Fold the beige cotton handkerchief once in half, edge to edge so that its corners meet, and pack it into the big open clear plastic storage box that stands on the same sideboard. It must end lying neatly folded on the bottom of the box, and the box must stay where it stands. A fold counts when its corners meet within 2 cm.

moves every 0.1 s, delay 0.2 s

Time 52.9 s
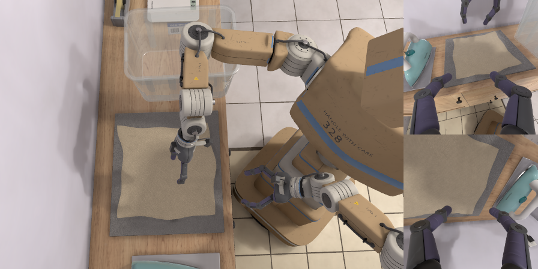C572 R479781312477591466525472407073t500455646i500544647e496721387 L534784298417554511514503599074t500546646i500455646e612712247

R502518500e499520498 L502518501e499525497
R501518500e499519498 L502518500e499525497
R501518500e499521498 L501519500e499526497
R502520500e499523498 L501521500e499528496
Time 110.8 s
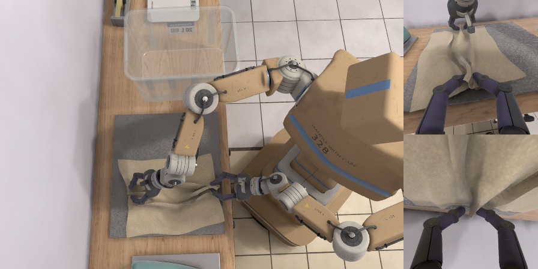C572 R437820300432572486521501402030t500476646i500522646e499744356 L509818305412547507508501600000t500511645i500494643e603761256

R501500496
R501500499500500500500
hold
hold
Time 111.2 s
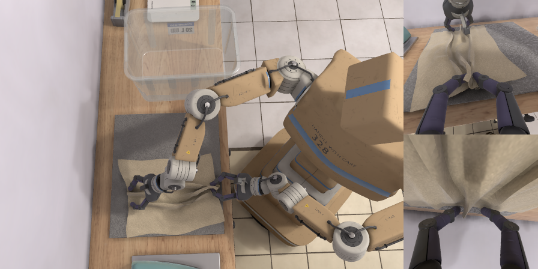C572 R437821297432572487520501402040t500472646i500528647e500745353 L509818305412547507508501600000t500511645i500494643e603761256

hold
R502499499
R502501498501500500500
R502503498
R502504499
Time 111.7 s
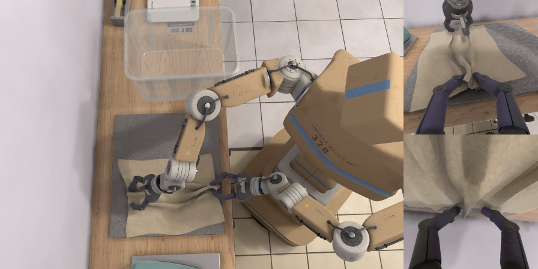C572 R437822297432572487520502402040t500472646i500528647e500746352 L509818305412547507508501600000t500511645i500494643e603761256

R502505500
hold
R502503502
Ri500503501
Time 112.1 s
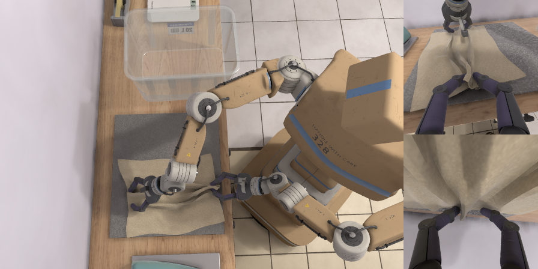C572 R437823296432572487520501402038t500472646i500526646e501747352 L509818305412547507508501600000t500511645i500494643e603761256

R502502502
hold
Ri500504502
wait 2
Rt500503499i500497500
R501502502t500509498i500487497
R501501503t500517495i500475492
Rt500524491i500465484
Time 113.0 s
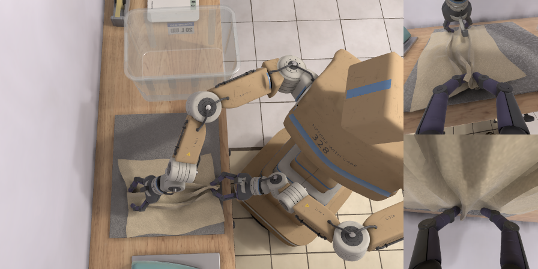C572 R437823296432572487520501402033t500475645i500524645e501747352 L509818305412547507508501600000t500511645i500494643e603761256

R502500503t500521491i500471486
R502499502t500510498i500489497
R502500502t500508499i500491498
R501501502t500501501i500500502
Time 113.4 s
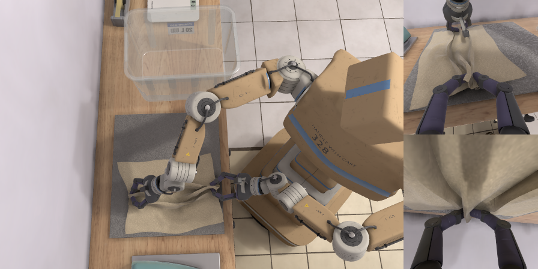C572 R437823297432572487520502402000t500489641i500505639e500747352 L509818305412547507508501600000t500511645i500494643e603761256

R500502503t500495503i500509505
Rt500492503i500512505
Rt500490504i500512504
R501503502t500489504i500512504
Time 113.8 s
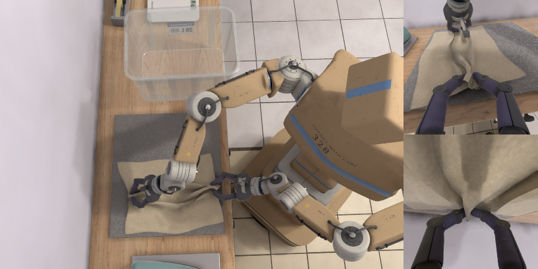C572 R437823297432572487520502402004t500489643i500510644e500747353 L509818305412547507508501600000t500511645i500494643e603761256

Rt500490504i500512504
Rt500490504i500512504
Rt500490503i500512504
hold
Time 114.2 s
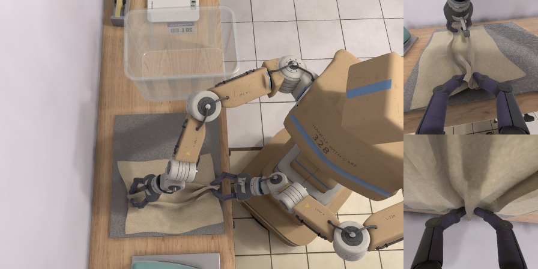C572 R437823297432572487520502402015t500484645i500515645e500747353 L509818305412547507508501600000t500511645i500494643e603761257

Ri500511503
hold
R501498500500500500500t500493502i500512503
R501498501t500493502i500512504
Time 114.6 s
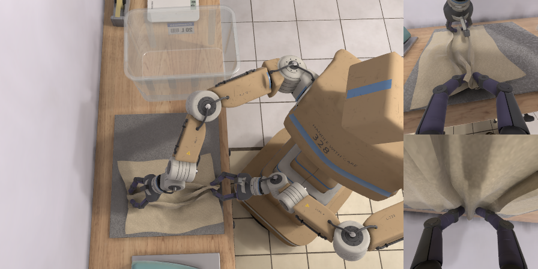C572 R437823298432572487520502402021t500480646i500517646e500747353 L509818305412547507508501600000t500511645i500494643e603761257

R501498501i500512503
R502495501t500502499i500510502
R502491499500501499500t500505498i500508501
R502489498t500501498i500505499
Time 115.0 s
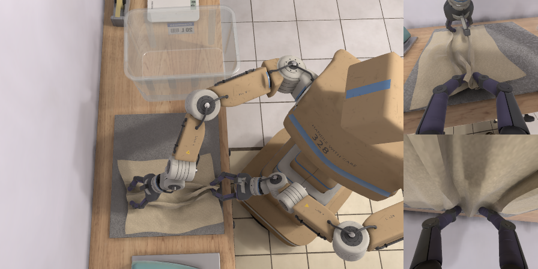C572 R437822298432572487520502402037t500474648i500527649e500746353 L509818305412547507508501600000t500511645i500494643e603761256

R502489498500501500500t500500499i500495498
R502492498t500495500i500497498
R502494497500501500500t500497500i500496499
R502496497500502500500t500495500i500502499
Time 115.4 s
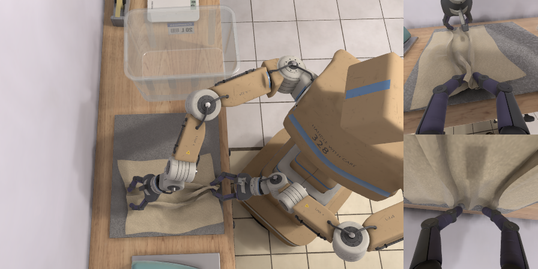C572 R437818297432572488519502402036t500475646i500528647e501744352 L509818305412547507508501600000t500511645i500494643e603761256

R502498498t500499500i500500499
R502498498t500495500i500505500
R502498498499501500500t500499500i500501500
R502498497499502500500t500493500i500507500
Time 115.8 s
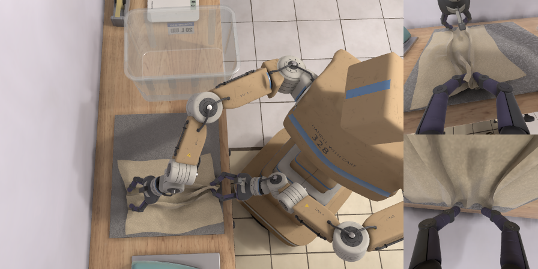C572 R437818295432573489517501401043t500470646i500529647e502745350 L509818305412547507508501600000t500511645i500494643e603761256

R502499497t500498500i500501500
R503500497500501501500t500493500i500507500
R503500498t500499500i500501500
R502502498500501500500t500493500i500508500
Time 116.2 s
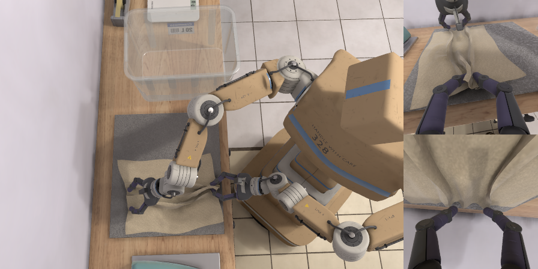C572 R438818294432572490515501401051t500466646i500533647e502745348 L509818305412547507508501600000t500511645i500494643e603761256

R502504498t500495500i500506500
R502506498500501500500
R502506499
R502505500
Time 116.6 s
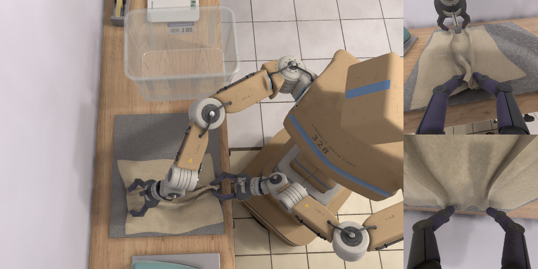C572 R438821293432573491514501401064t500459646i500540647e503747346 L509818305412547507508501600000t500511645i500494643e603761256

R502503501
R502501501
hold
hold
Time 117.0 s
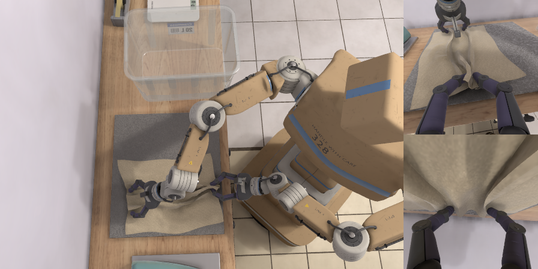C572 R438822293431572491514500401064t500459646i500540646e504749346 L509818305412547507508501600000t500511645i500494643e603761256

Rt500499500i500501500
R502501501500500500500
R502502502
R502502502i500502501
hold
R501503501
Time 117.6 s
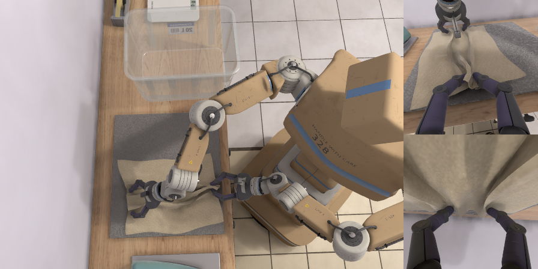C572 R438823293431572490514500401065t500459646i500540646e503749346 L509818305412547507508501600000t500511645i500494643e603761256

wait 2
Rt500497500i500505501
Ri500506501
Rt500496500i500507501
R502502502
Rt500497500i500508500
hold
Rt500496500i500511500
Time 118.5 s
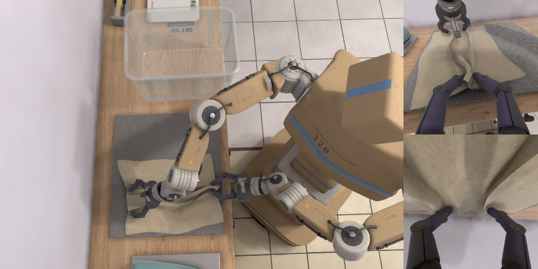C572 R438823293431572490514499401069t500455646i500541647e503749346 L509818305412547507508501600000t500511645i500494643e603761256

Rt500495500i500510500
Ri500510500
hold
Rt500496500i500510500
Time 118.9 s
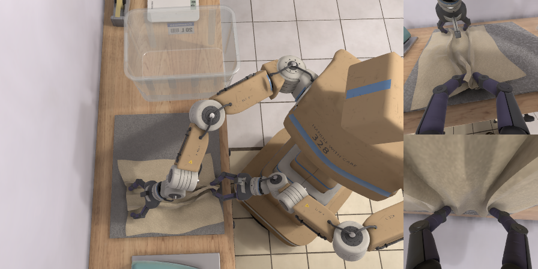C572 R438823293431572490513499401078t500452646i500546646e503749346 L509818305412547507508501600000t500511645i500494643e603761256

Ri500508500
R502502501t500494500i500510500
Rt500495500
Rt500492499i500509499
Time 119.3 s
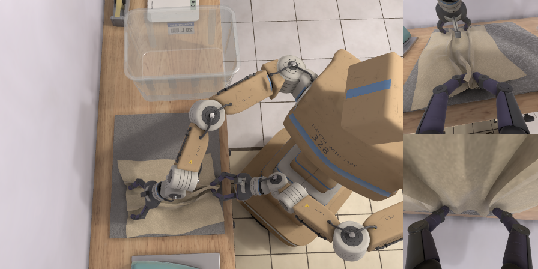C572 R438823293431572490513499401088t500449646i500553646e503749346 L509818305412547507508501600000t500511645i500494643e603761256

hold
R502502501t500493499i500508499
Rt500495500
Rt500494500i500507500
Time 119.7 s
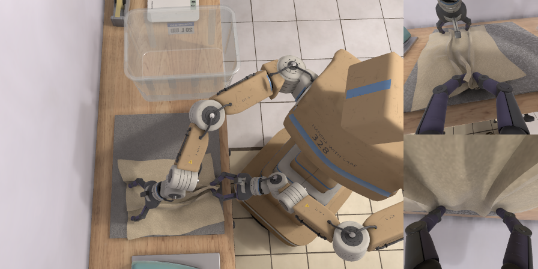C572 R438823293431572490513499401102t500441645i500559646e503749346 L509818305412547507508501600000t500511645i500494643e603761256

R502502501
Rt500494500i500506500
hold
Rt500495500i500505500
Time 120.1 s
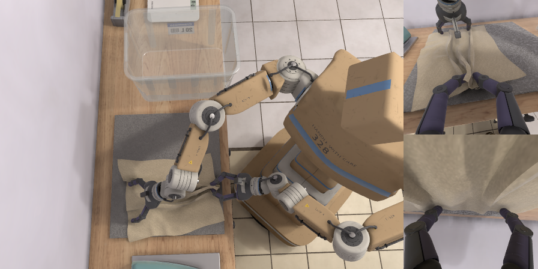C572 R438823293431572490513500401114t500435645i500566646e503749346 L509818305412547507508501600000t500511645i500494643e603761256

Ri500503500
R502503501t500495499i500504499
hold
R502502502t500494499i500505499
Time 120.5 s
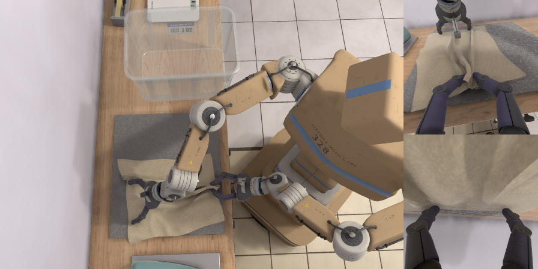C572 R438823293431572490513500401125t500429645i500571646e503749346 L509818305412547507508501600000t500511645i500494643e603761256

Rt500496500i500504500
Rt500498500
Rt500500501
R502503501t500498500i500505499
Rt500498500
Rt500499500
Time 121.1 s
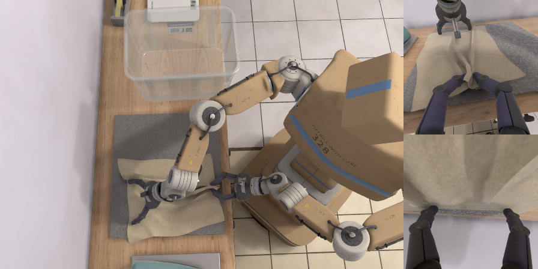C572 R438823293431572491513500401126t500428646i500573647e503749346 L509818305412547507508501600000t500511645i500494643e603761256

R501502501
Rt500499501
R502503501t500500501
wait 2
R501497501t500499499
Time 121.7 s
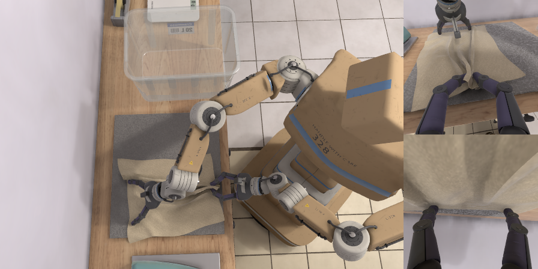C572 R438823293431572491513500401126t500428647i500574647e504749345 L509818305412547507508501600000t500511645i500494643e603761256

R501496501t500498499
R501495501i500501500
R502493501t500501500i500496501
R502494502t500507502i500485505
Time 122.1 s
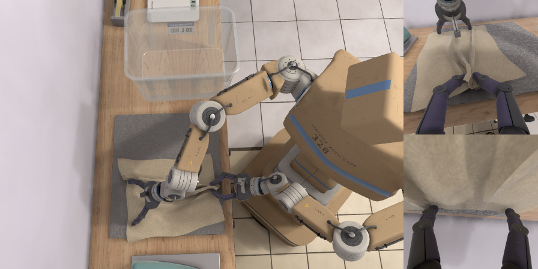C572 R438822293432572491514500401126t500427646i500577646e503749346 L509818305412547507508501600000t500511645i500494643e603761256

R502496503t500515504i500474506
Rt500502499i500497499
R502497502t500498497i500505496
R502497502t500496497i500507496
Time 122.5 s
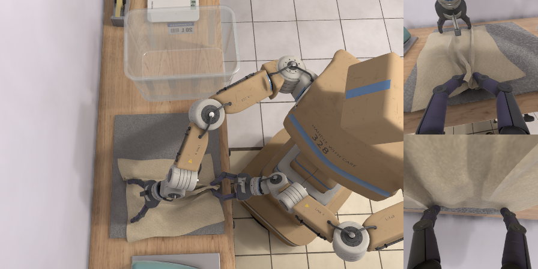C572 R438821294432572491514500401106t500437649i500559651e503748347 L509818305412547507508501600000t500511645i500494643e603761256

R501498503500499500500t500501500i500498500
R501498503t500516503i500476503
R501498503t500507500i500496500
R502498503t500502498i500501498
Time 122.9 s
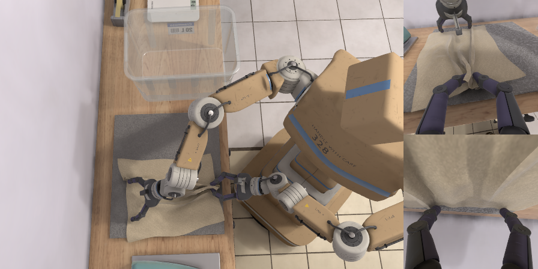C572 R438821294432572490514500401112t500434647i500563648e502747348 L509818305412547507508501600000t500511645i500494643e603761256

R502497503i500504497
R502497503t500500499
Rt500504500i500495500
R501498502499499500500t500517501i500477500
